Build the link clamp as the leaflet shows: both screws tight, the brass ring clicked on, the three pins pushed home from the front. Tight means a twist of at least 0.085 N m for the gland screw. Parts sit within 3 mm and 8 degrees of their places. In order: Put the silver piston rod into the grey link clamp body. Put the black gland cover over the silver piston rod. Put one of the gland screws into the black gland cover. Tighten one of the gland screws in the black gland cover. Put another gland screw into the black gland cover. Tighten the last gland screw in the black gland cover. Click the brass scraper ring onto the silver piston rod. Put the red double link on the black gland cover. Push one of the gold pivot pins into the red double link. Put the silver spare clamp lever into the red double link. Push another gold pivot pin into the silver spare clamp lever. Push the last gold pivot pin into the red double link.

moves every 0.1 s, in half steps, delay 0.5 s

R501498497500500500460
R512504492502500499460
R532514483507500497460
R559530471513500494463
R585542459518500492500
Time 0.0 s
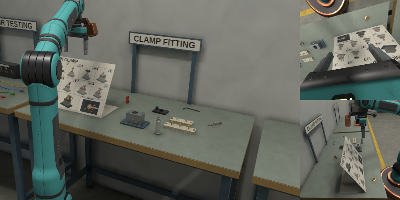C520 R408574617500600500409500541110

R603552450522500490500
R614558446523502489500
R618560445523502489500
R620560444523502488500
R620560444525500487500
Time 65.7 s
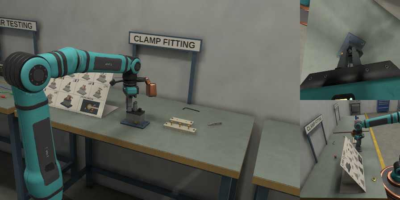C520 R478639592500600500472500596009

R499498498500570500500
R498498498500580500500
R498498498500582500500
R498498498500578500500
R500498498500558500500
hold
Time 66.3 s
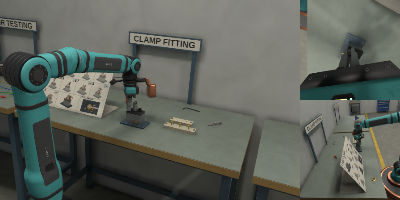C520 R478638592500600500492500600008

R499498498500514500500
hold
hold
hold
R499498498500502500510
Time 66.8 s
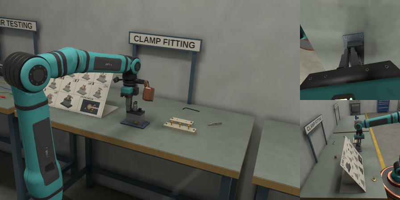C520 R478638592500600500536500593008

R499498498500500500507
hold
hold
hold
hold
R497472499
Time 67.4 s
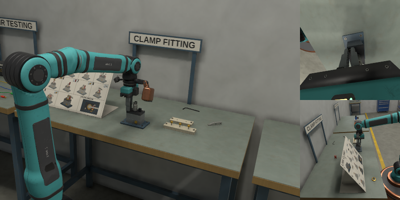C520 R478638592500600500539500592011

R491448499499498498500
R468432503499488492500
R440438508496476486500
R414462512495464483500
R399488517495458481537
R394508518495456478500
R393516519498454476500
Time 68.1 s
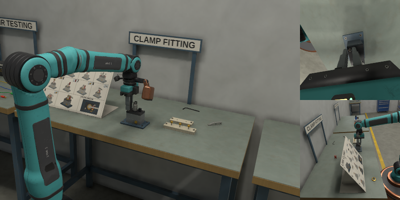C520 R478634592500600500539500592015

R392518520499454476500
R392518520500454478500
R390518522502454478500
R391518522503454478500
R390518523506454478500
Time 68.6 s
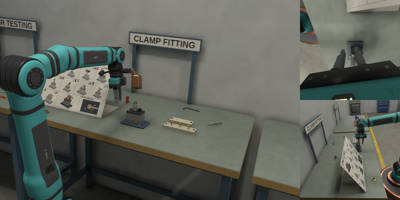C520 R463629595512599498518500598040

R389518523507454478500
R389518525508454479500
R389518525509454479500
R388518525510452480500
R387518526513452483500
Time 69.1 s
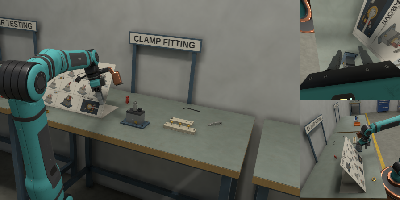C520 R439633600530595505483501598052

R386518526514452484500
R386516528516454482500
R384516528517454483500
R383516528517454484500
R381518527518454485500
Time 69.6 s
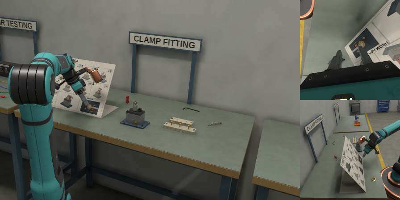C520 R417637605541589521452501588052

R383518527519452486500
R382516526520452487500
R384516525519454490500
R393520522518458493500
R407524521517464495500
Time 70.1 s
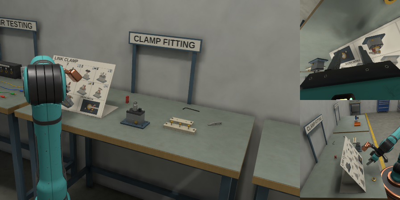C520 R394640611541580543427501568052

R436532514513474497500
R463536508
R484528502
hold
R499506498500498500500
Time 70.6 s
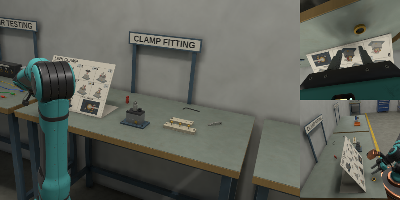C520 R372644616531570564410501543052

hold
hold
hold
hold
R501508497
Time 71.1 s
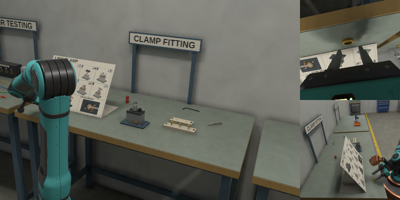C520 R365649617526566570406500535052

R501520494
R501526494
R501524497
R501514497
hold
R501500497
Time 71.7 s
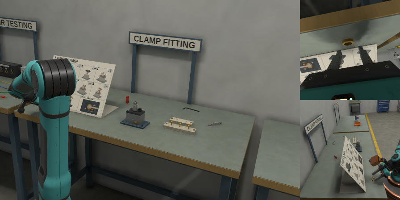C520 R365650618526566570406500534052

R501498497501500502460
R501498497501500502460
R501498497500500500460
R499498498500500500490
R499496498500500500490
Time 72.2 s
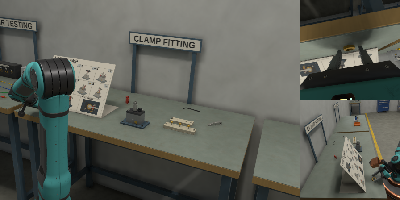C520 R365654617526566570406500534052

R500482500500500500490
R502470499
R501462497
R501464497
R501474497
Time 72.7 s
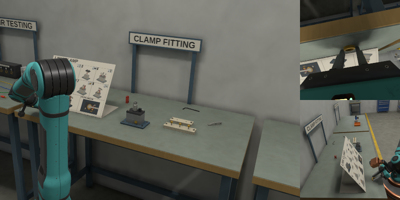C520 R365654617526566570406500534034

hold
hold
hold
hold
R524492493500506500500
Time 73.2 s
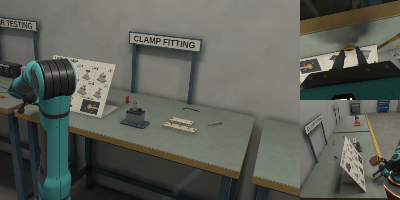C520 R365650617526567570406500534034

R553484489500514500500
R591476482500522500500
R620468476500530500500
R638464474502534499500
R647462471502536499500
R647462470501536499500
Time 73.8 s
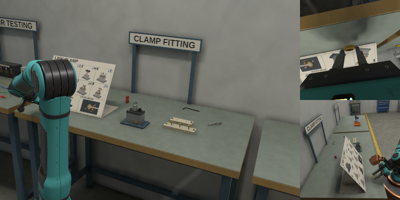C520 R366648617526567570406500535034

R649462468501538499500
R649464468500538497500
R649464468500538497500
R648462468500538497500
R648462469501538498500
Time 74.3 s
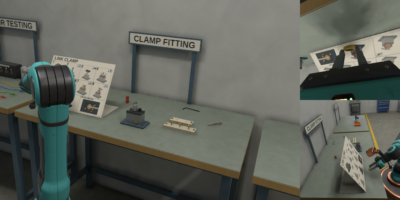C520 R391642613539567563416499554034

R648460467501538498500
R648462468499538497500
R648462468499538497500
R647462469499538497500
R647462469501538498500
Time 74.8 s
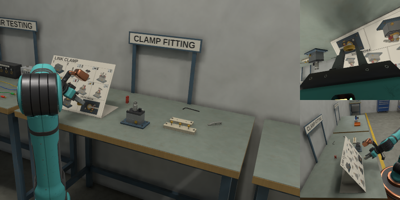C520 R418636608553567553430499571034

R645462468501538498500
R646462467500536498500
R645462466498536498500
R636466468498534498500
R621472473498532498500
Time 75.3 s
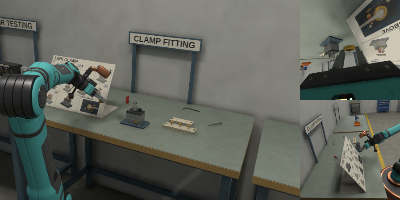C520 R447629602564567538450499587034

R589490480500524498500
R556510486
R526514491500508498500
R510510495
hold
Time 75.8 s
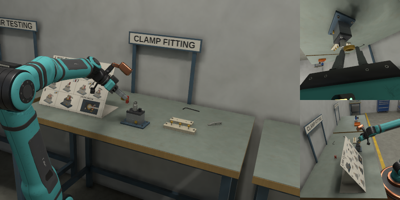C520 R478622595571567519475499597034

hold
hold
R500502498
R498506498500498498500
R498510498
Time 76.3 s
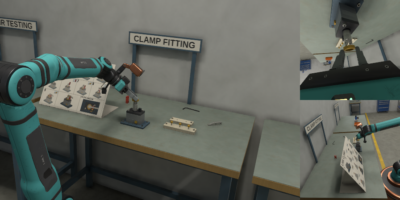C520 R488623593573567513483500599034

R498510498
R498512498
R500510498
hold
R500502498
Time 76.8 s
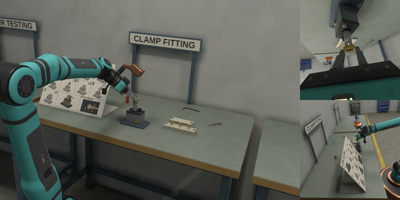C520 R488624593574566513483500599034

hold
hold
hold
R498508498
R498518498
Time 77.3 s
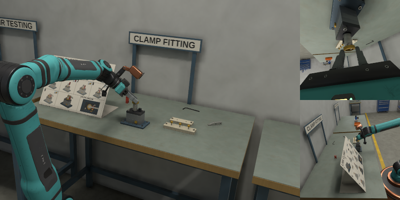C520 R488626593574566513483500599034

R500530500
R500534500
R500538498
R500540498
R500534498
R500528498
R500522498
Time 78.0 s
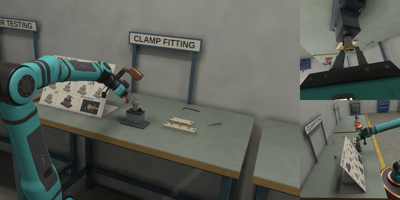C520 R488629593574566513483500599034

R500518498
R500518498500500502500
hold
hold
hold
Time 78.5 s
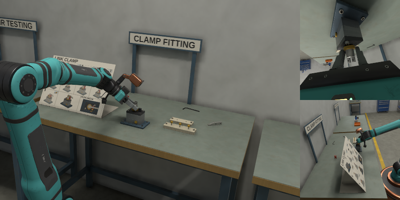C520 R488636593574566513483500599034

R500504498
R500494498
R498492498
hold
hold
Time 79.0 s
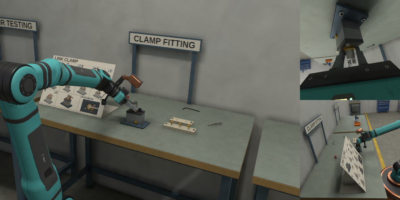C520 R488637593575565513483499599034

hold
R500494498
R500496498500500498510
R500498498500500498507
hold
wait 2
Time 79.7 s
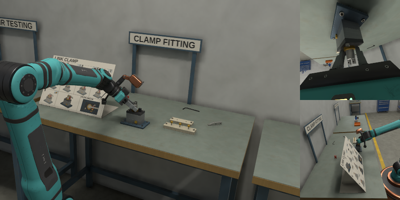C520 R488637593573567513483500599034

hold
hold
hold
R496474498
R494446498
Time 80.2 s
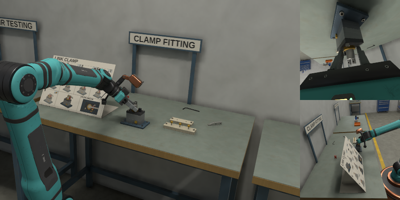C520 R488637593574566513483500599041

R492406497
R490382499500498500500
R487374511500488502500
R486382525500476502500
R486412539500464504500
R487444548500456504500
R488476554500450504500
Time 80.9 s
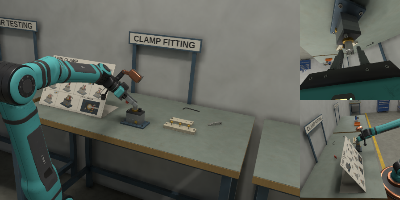C520 R487625593574566513483500598041

R490496555500448502496
R490510555500448502500
R490518555500448502500
R488522555499448504500
R490522556498448504500
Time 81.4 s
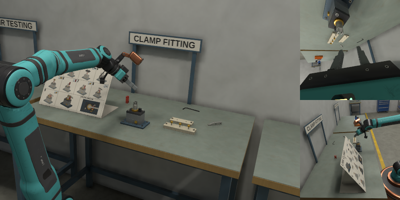C520 R484609601567568529461500592041

R488524555498450504500
R489524554498450503500
R490524554498448503500
R489522552497448503500
R489524553497448503500
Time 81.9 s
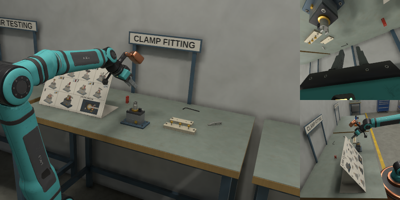C520 R482612611553570547433500575037

R488524552499448501500
R487522551498448501500
R486522551498448501500
R487522549497448502500
R486522549496448502500
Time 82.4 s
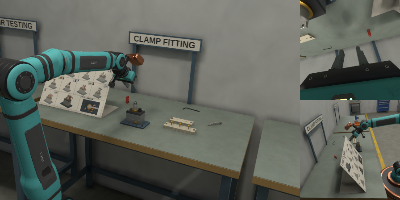C520 R480617622532572561412500547037

R487522548496448500500
R487522546496450499500
R488522546496450501500
R487524547496450501500
R488522547496448500500
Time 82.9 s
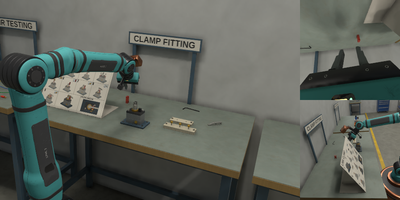C520 R478622633509574566401500513037

R487524546496448500500
R488522545496448500500
R489524543496448500500
R489522543496450499500
R490522543496450499500
